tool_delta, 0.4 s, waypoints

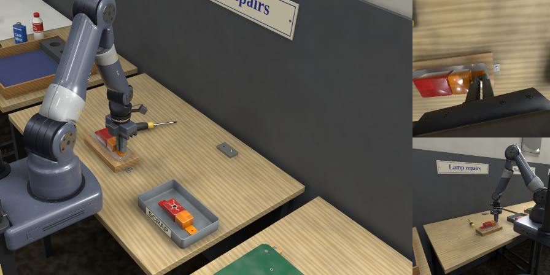R -217 1066 1423, 0 100 0, 77 0 -64, 8. Base. Camera 1136, 4 57 82, 100 -8 0

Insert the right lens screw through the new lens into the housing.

R500500506500500512492 B500500500
